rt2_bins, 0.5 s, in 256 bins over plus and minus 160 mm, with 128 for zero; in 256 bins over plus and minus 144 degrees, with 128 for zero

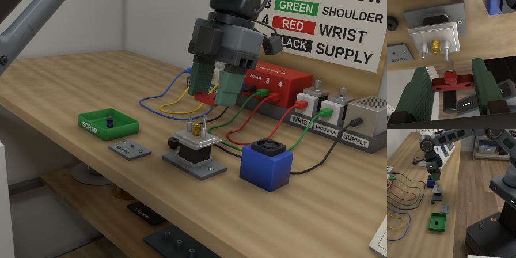R 571 -151 1009, -19 14 -97, -56 -83 -1, 45. Camera -60 -227 1193, 92 15 -36, 18 -98 7

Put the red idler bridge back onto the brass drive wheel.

0 138 137 114 130 132 128 164
